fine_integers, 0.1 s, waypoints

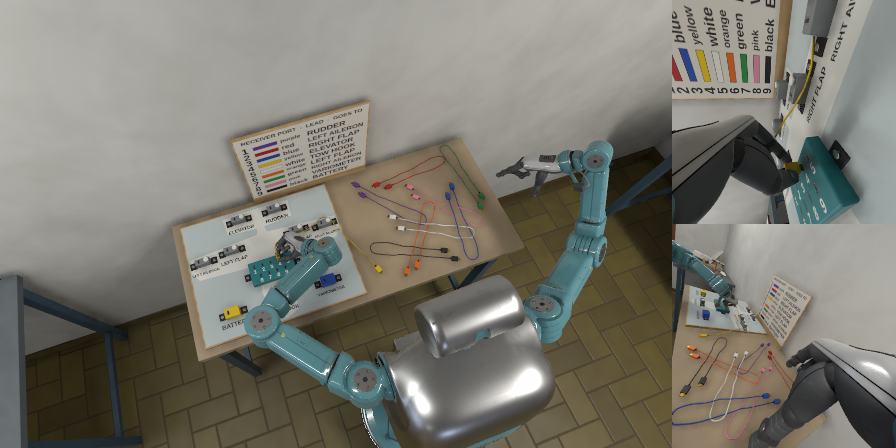R 471 -390 250, -4 30 -95, 75 63 17, 72, tips 15 -12 123, 16 105 124, 6 44 74. L 569 348 59, -5 70 -72, -99 -14 -7, 3, tips 14 -34 124, 16 -59 125, 7 -45 63. Base. Camera 23 318 1356, 41 -13 -90, -33 -94 -2
47075,-38996,25048,-12178,-26918,-3984,7182,1515,-1230,12299,1558,10532,12382,617,4373,7422,56857,34765,5929,-19061,16102,7088,300,1377,-3371,12409,1562,-5858,12546,652,-4485,6316,0,0,0

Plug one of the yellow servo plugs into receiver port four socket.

47114,-39046,25049,-12223,-26835,-4012,7185,1500,-1198,12309,1589,10561,12424,603,4395,7438,56668,34830,5329,-18502,16506,6759,0,1848,-5207,11784,1858,-4058,11844,661,-4475,6350,11,-26,-1
